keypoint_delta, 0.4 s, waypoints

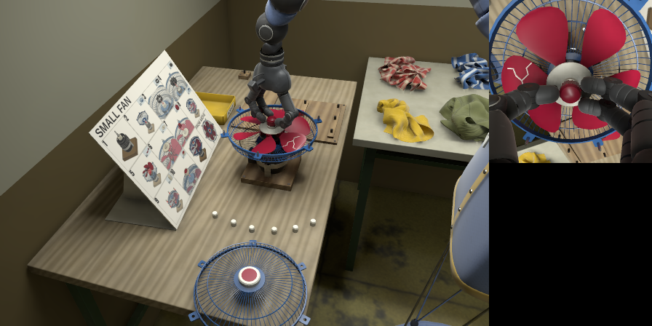R 49 615 952, 0 100 0, -70 0 72, 25, tips 0 -26 159, 15 22 160, -15 21 160. Base. Camera 782, -3 62 78, 100 4 0

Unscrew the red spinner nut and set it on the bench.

R500500500505500494496500505t500498500i500504500m500504500 B500500500
